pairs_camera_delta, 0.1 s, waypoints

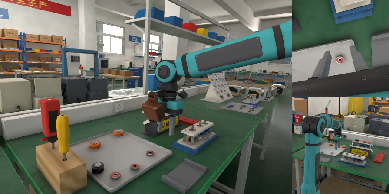R 76 127 673, -4 98 19, 74 16 -65, 44. Camera 340, 4 -98 -19

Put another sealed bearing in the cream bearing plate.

position x=-52 y=+33 z=-27 rotation rx=-0.4 ry=+0.5 rz=+0.1
